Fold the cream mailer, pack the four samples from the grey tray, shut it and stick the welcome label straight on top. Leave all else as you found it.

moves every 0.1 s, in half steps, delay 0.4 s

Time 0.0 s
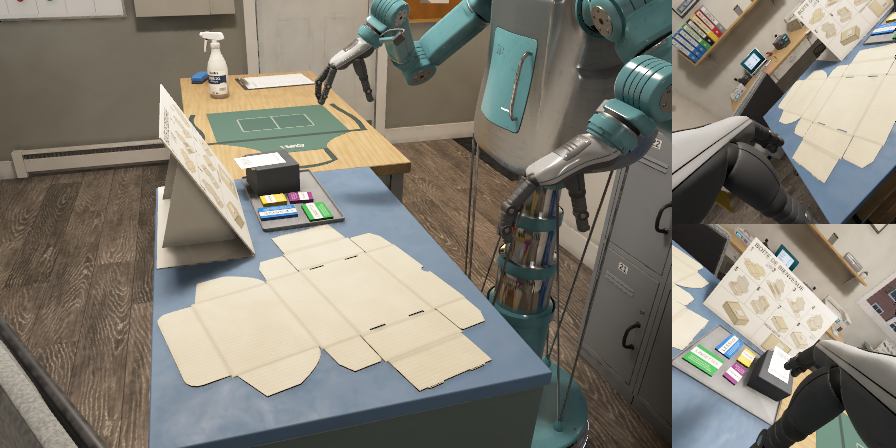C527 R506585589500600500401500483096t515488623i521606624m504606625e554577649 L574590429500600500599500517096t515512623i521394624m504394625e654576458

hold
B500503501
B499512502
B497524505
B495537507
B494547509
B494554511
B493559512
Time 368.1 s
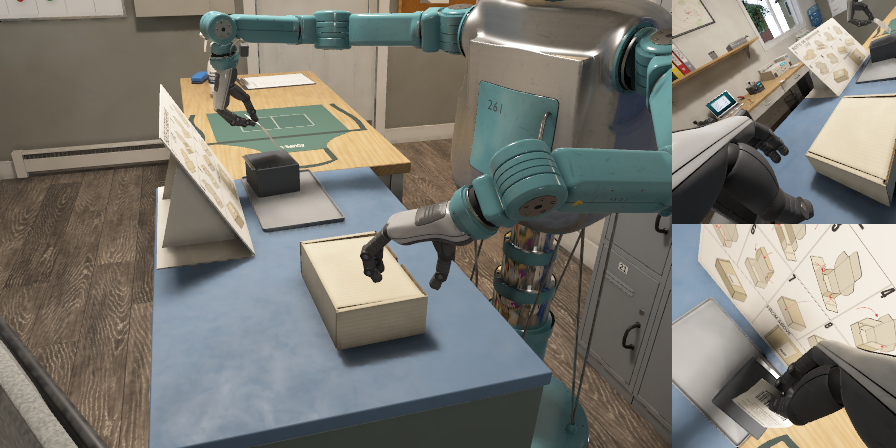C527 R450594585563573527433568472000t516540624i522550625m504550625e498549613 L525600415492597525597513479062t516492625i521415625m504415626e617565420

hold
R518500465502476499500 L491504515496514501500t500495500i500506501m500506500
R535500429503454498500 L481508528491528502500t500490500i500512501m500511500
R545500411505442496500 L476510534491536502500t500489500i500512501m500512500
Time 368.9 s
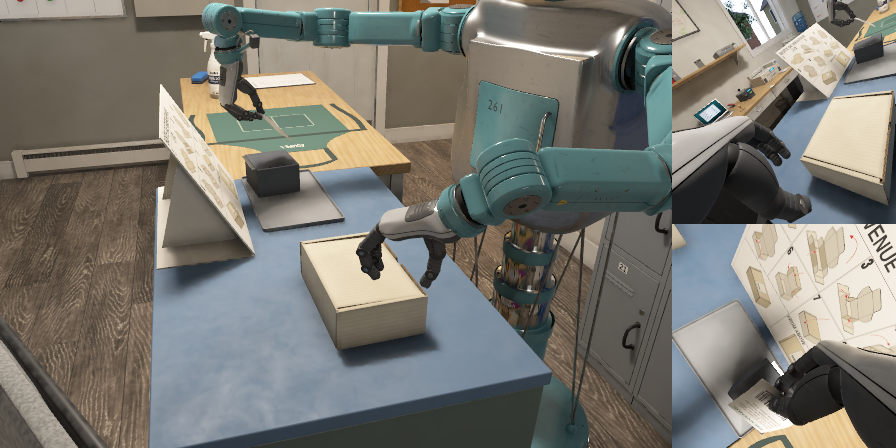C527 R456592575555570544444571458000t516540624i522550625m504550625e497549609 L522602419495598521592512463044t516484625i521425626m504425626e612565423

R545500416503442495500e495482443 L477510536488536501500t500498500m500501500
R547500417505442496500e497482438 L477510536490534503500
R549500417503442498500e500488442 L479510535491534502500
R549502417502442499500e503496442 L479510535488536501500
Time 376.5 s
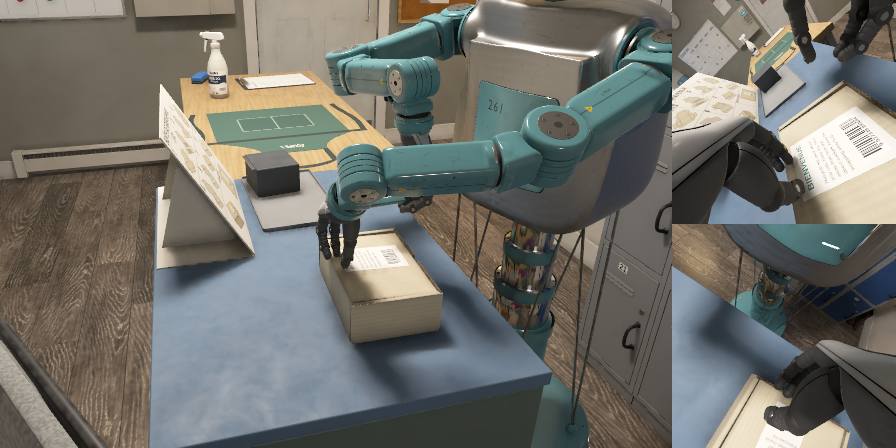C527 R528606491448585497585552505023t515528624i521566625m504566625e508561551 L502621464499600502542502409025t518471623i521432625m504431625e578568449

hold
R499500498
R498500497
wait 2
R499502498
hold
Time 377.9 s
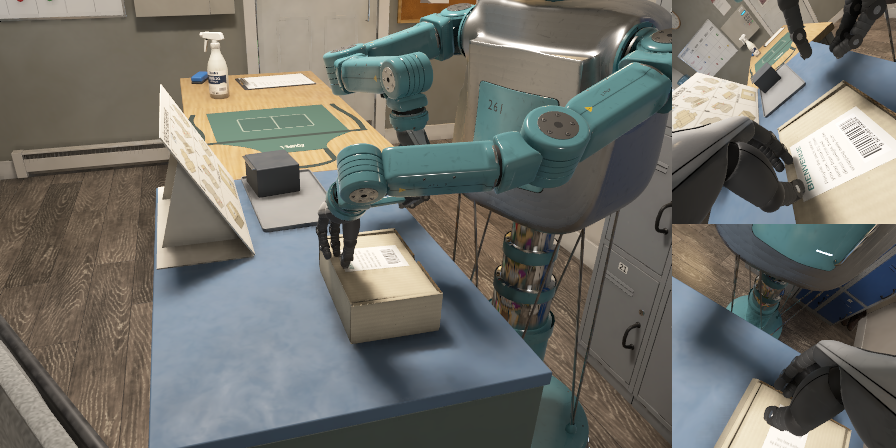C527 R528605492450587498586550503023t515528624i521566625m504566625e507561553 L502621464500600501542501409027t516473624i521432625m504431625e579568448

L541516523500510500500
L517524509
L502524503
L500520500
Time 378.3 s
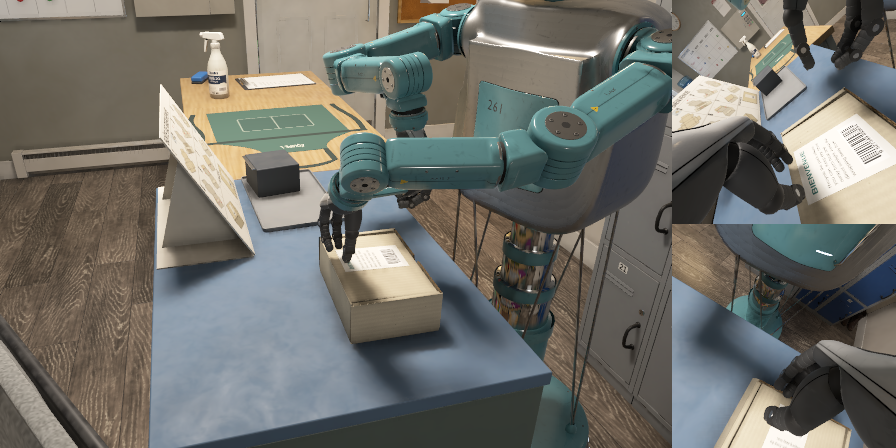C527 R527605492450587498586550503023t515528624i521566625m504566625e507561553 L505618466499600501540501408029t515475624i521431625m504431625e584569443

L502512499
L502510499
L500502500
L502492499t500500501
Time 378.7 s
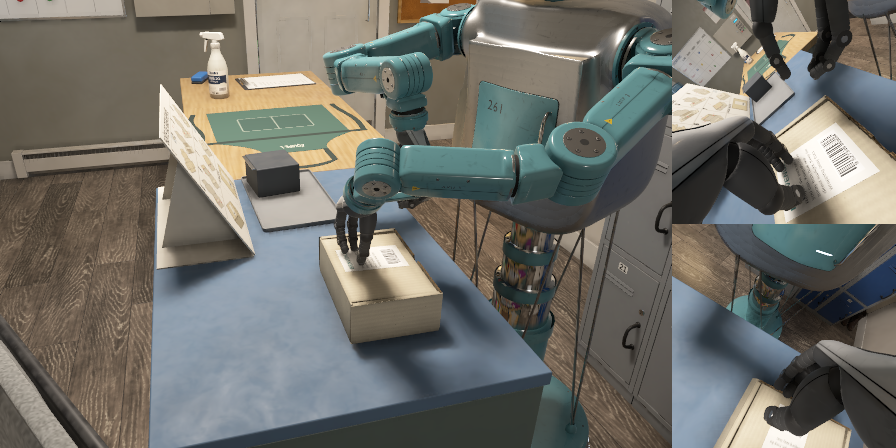C527 R527605492450587498586550503023t515528624i521566625m504566625e507561553 L509621468499600501537501407030t515476624i521431625m504431625e586572442

L502482499
L504478499
L526486507
L548496513e546508461
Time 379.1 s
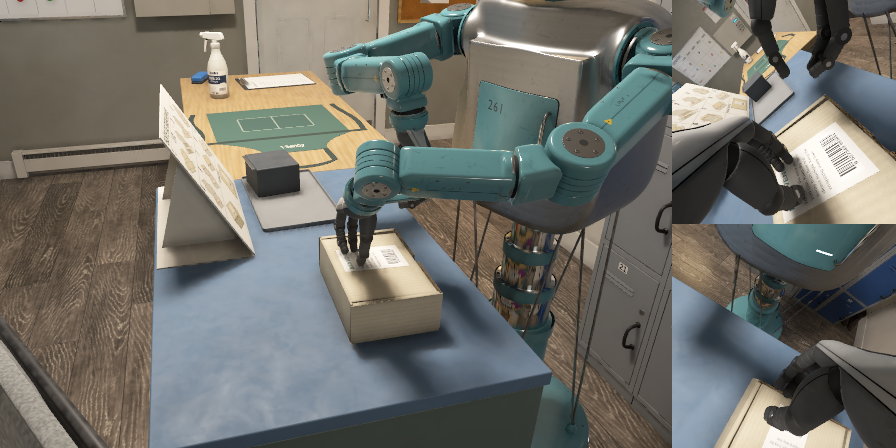C527 R528605492450587498586550503023t515528624i521566625m504566625e507561553 L509622468499600501537501407030t515475624i521431625m504431625e586572442

L541512511
L518522504
L501524502
L498520501
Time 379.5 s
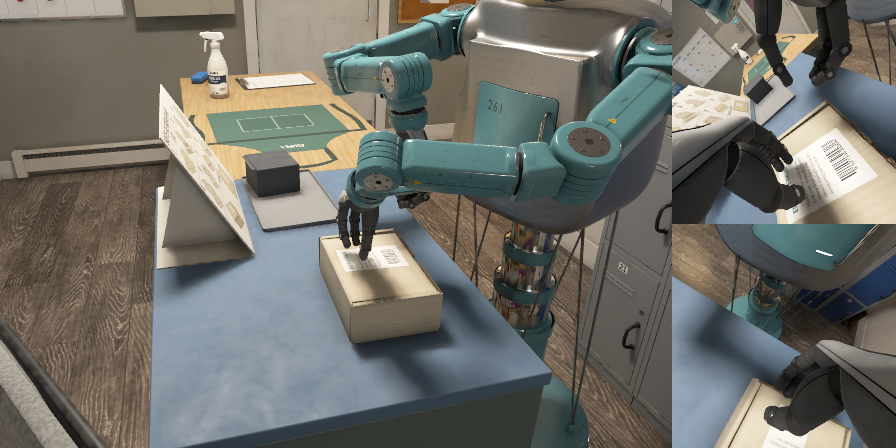C527 R527605492450587498587550503023t515528624i521566625m504566625e507561553 L511618468499600501537501407030t515475625i521431625m504431625e588571440

hold
hold
L502500499
L502492499t500500499
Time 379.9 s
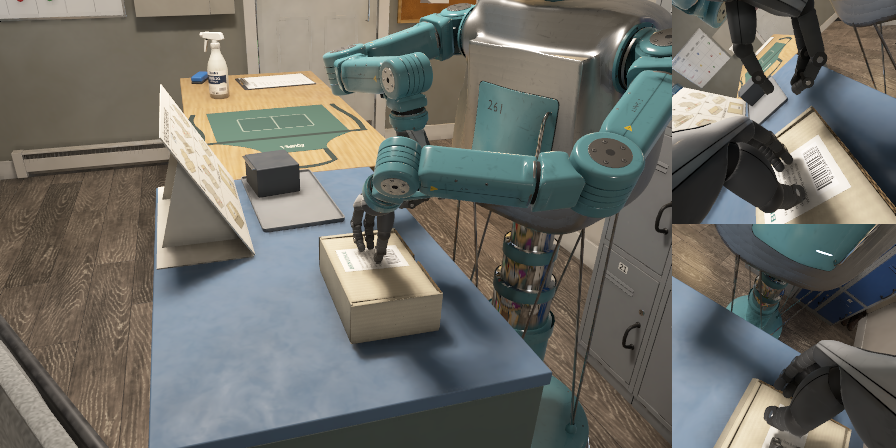C527 R527605492450587498586550503023t515528624i521566625m504566625e507561553 L516622470499600501537501407030t515476625i521431625m504431625e593574437

L499482498
L504478502
L533486510
L560496514
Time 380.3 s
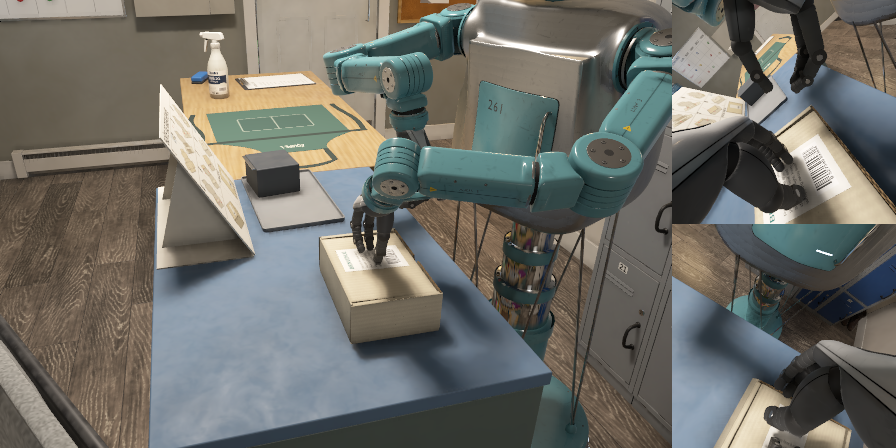C527 R528605492450587498586550503023t515528624i521566625m504566625e507561553 L516622470499600501537501407030t515475625i521431625m504431625e593574437

L550510512
L521522504
L501526502
L498520501
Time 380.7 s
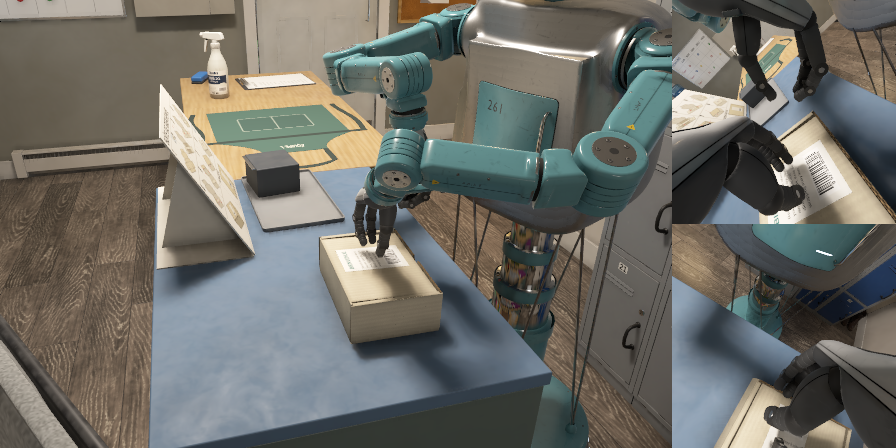C527 R527605492450587498587550503023t515528624i521566625m504566625e507561553 L521618471499600501537501407030t515476624i521431625m504431625e598574433

L500510500
Lt500500501
hold
hold
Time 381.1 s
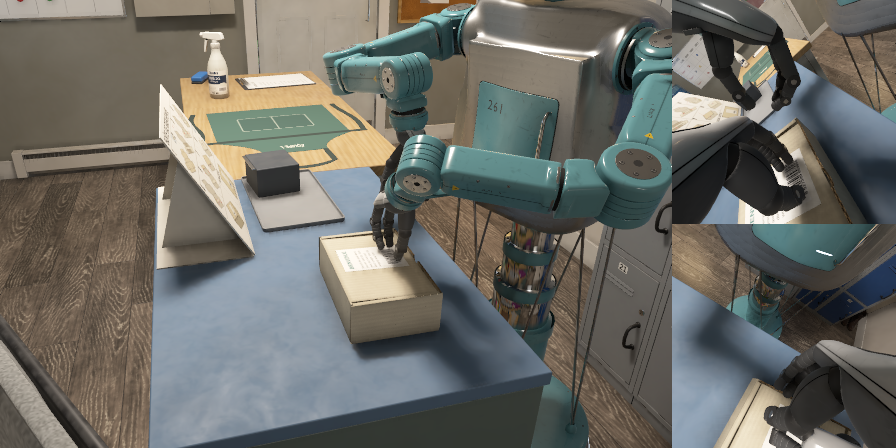C527 R527605492450587498587550503023t515528624i521566625m504566625e507561553 L525622472499600501537501407030t515476624i521431625m504431625e601576432

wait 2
Rt500494500i500506500m500506500 L504470489502498499500t500508500i500493500m500494500e506482488
Rt500488500i500512500m500512500 L507438474503492500500t500515500i500488500m500489500e513468477
Rt500484500i500516500m500516500 L509432444504482502500t500518500i500484501m500484500e529466469
Rt500482500i500517500m500517500 L516452421504474499500t500514500i500486501m500486500
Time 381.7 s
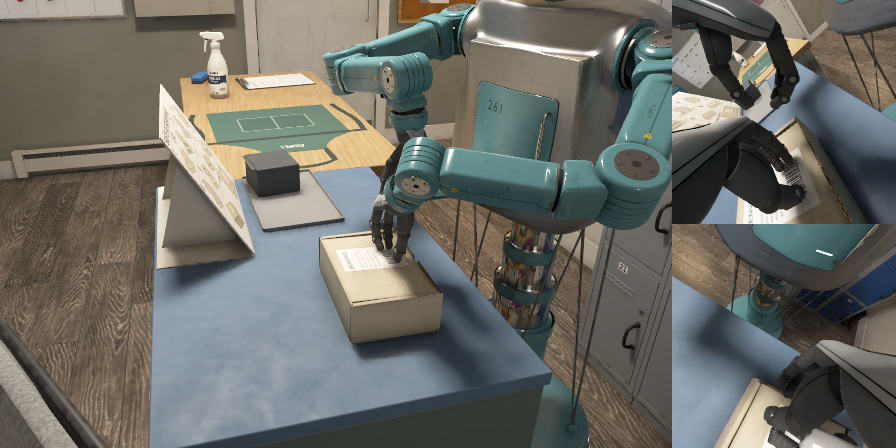C527 R528605492450587498586550503023t515528624i521566625m504566625e507561553 L525622472499600501537501407029t515475624i521431625m504431625e600576432

Ri500512500m500512500 L519464408506470498500i500491500m500491500
L520468405506470498500
L520470405504470499500
L520470405504470499500
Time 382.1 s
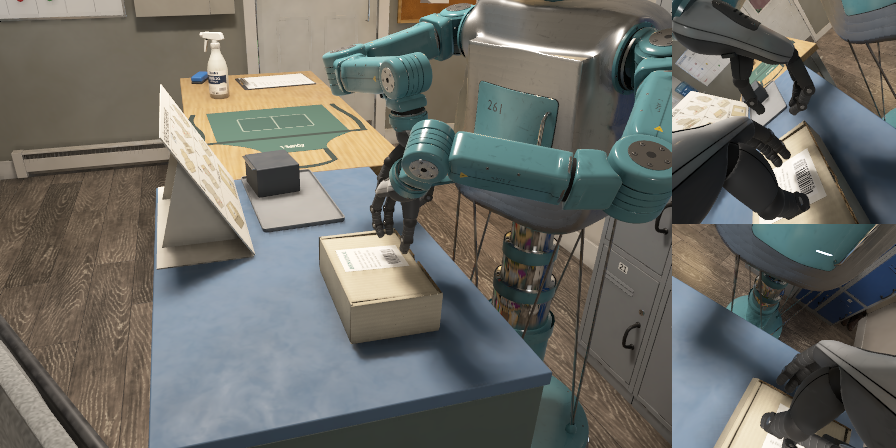C527 R527605492450587498586550503045t515517624i521577625m504577625e507561553 L526613466499600502543502410053t515488625i521420625m504420625e604571428

L520470405504470499500
L519470411504472499500
L511482443503482500500
L505494478500492500500
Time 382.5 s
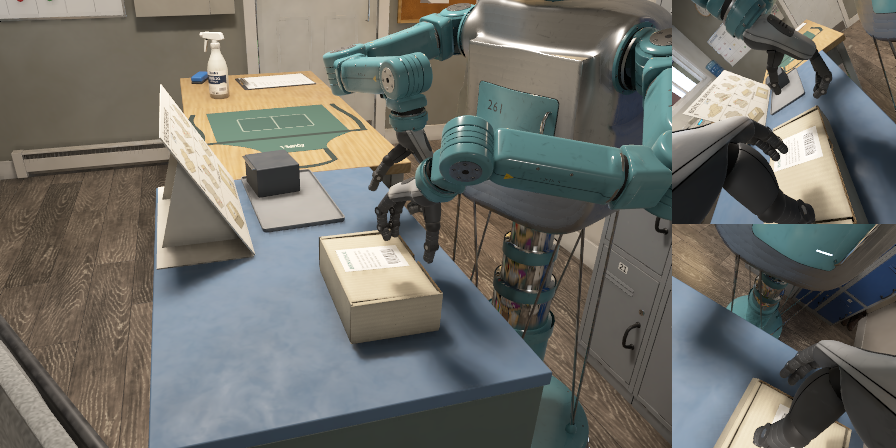C527 R527605492450587498586550503069t515505624i521589625m504589625e507561553 L530606447499600506561505421070t515496625i521411625m504411625e613568423

hold
L498500501
hold
hold
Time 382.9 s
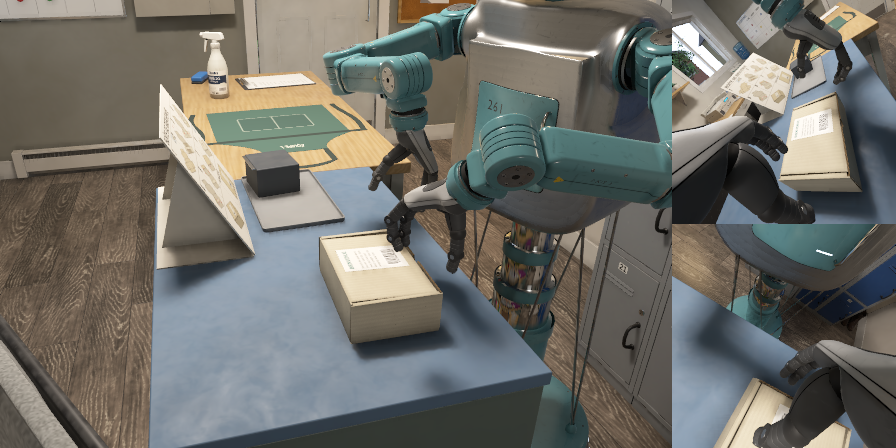C527 R528605492450587498586550503069t515505624i521589625m504589625e507561553 L534600430498600509575508434070t515496625i521411625m504411625e620565420

hold
R501500502
hold
hold
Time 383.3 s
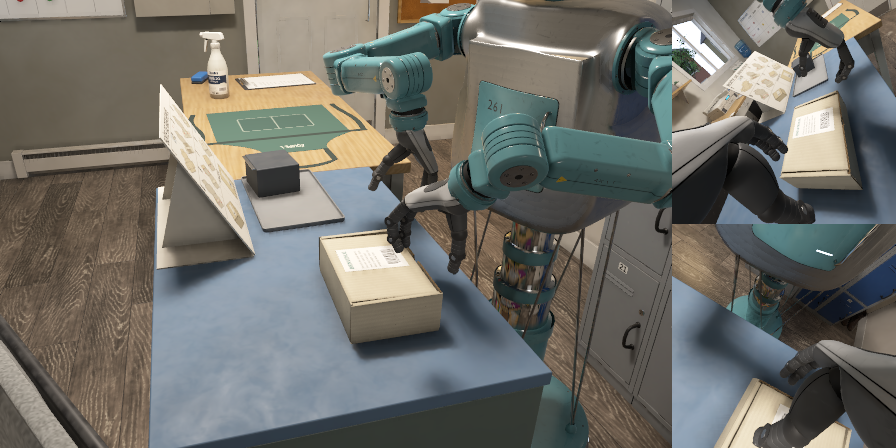C527 R527605492450587498586550503069t515505624i521589625m504589625e507561553 L534600430498600508575507434070t515496625i521411625m504411625e620565420

hold
hold
hold
hold
hold
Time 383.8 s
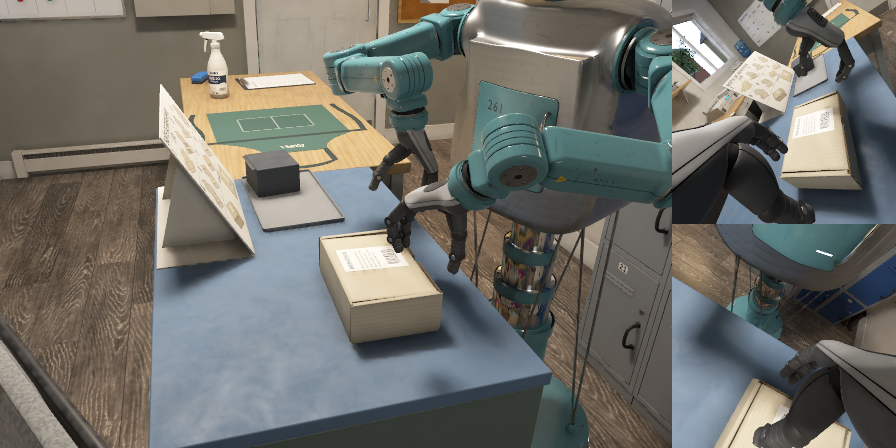C527 R528605492450587498586550503069t515505624i521589625m504589625e507561553 L534600430498600508575507434070t515496625i521411625m504411625e620565420

hold
hold
hold
hold
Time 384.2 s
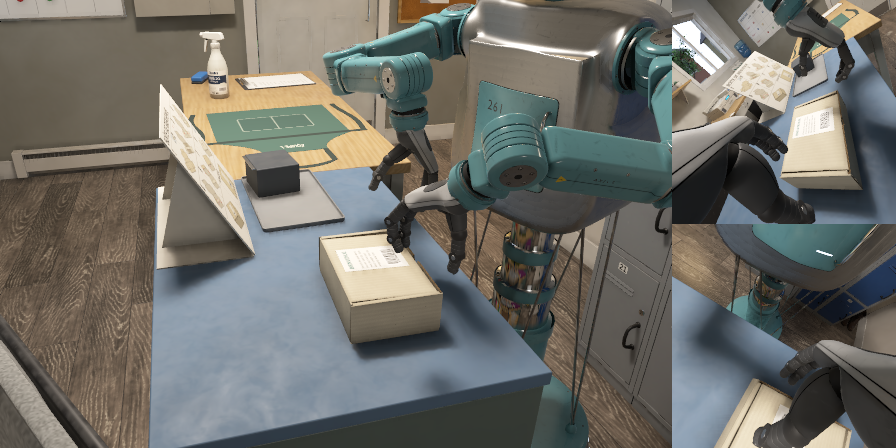C527 R528605492450587498586550503069t515505624i521589625m504589625e507561553 L534600430498600508575507434070t515496625i521411625m504411625e620565420

done
